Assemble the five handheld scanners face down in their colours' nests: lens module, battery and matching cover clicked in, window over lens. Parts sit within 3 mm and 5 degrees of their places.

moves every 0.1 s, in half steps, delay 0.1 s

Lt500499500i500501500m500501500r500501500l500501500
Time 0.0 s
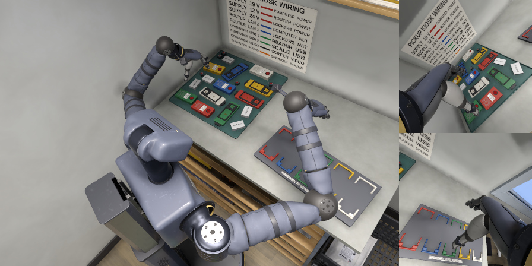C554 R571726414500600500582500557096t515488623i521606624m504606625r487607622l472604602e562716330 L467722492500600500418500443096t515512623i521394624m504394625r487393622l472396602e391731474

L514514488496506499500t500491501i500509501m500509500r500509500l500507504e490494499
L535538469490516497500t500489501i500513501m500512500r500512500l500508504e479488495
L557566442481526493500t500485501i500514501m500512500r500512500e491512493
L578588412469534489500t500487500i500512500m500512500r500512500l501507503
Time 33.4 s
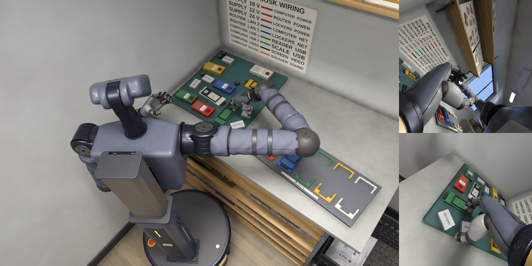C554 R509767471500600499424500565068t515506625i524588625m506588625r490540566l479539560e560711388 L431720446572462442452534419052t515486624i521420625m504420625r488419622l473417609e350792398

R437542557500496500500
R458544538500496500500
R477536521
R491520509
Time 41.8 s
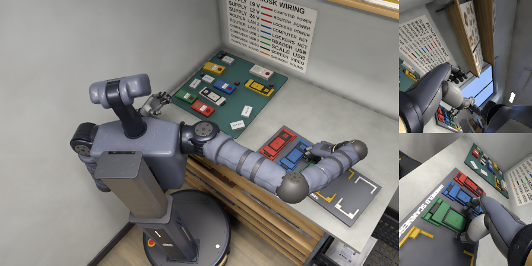C554 R584775397500600500432500573065t515506624i524587625m506587625r490540565l478540558e542707340 L431720446572462442452534419052t515486624i521420625m504420625r488419622l473417609e350791398

R499452550500512500500l501500501
R499478577500518502500
R499494599500522500500
R497498615500526500500
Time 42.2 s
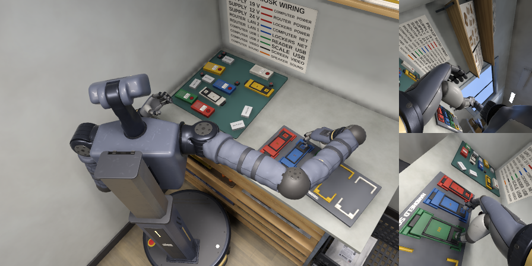C554 R584767410500600500440500580065t515506624i524587625m506587625r490540566l479539559e543704342 L431720446572462442452534419052t515486624i521420625m504420625r488419622l473417609e350791398

R492500620500528500500
R490500622500530500500
R488500624502530498500
R484500623502530498500
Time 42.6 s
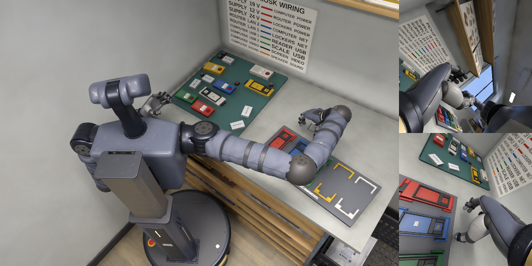C554 R583767436500600499459501591065t515506624i524587625m506587625r490540566l479539560e550704353 L431720446572462442452534419052t515486624i521420625m504420625r488419622l473417609e350791398

R476500620500530498500
R470500619500530498500
R460498617502528498500
R451498614502528498500
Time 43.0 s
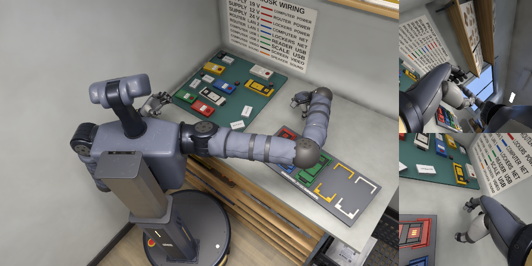C554 R577767463500600499480501598065t515506624i524587625m506587625r490540566l479539560e556704366 L431720446572462442452534419052t515486624i521420625m504420625r488419622l473417609e350791398

R439500608502530498500
R430500601500530500500
R420500591500530500500
R409500582500530498500
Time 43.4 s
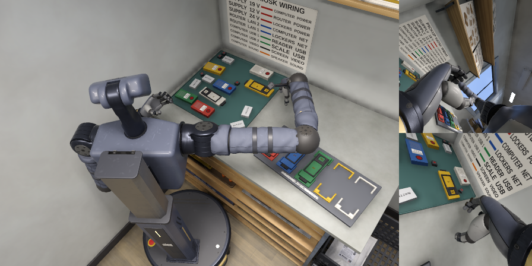C554 R563767486499600499501501600065t515506624i524587625m506587625r490540566l479539560e559707381 L431720446572462442452534419052t515486624i521420625m504420625r488419622l473417609e350791398

R399498570502530498500
R394498561502530500500
R389498552500530500500
R384500543500530500500
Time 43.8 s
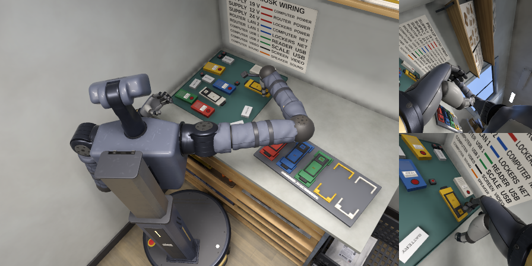C554 R541767501500600500523501597065t515506624i524587625m506587625r490540566l479539560e560714398 L431720446572462442452534419052t515486624i521420625m504420625r488419622l473417609e350791398

R382500535500530498500
R380500529500530498500
R379500524500530500500e458528609
R380500521500528500500
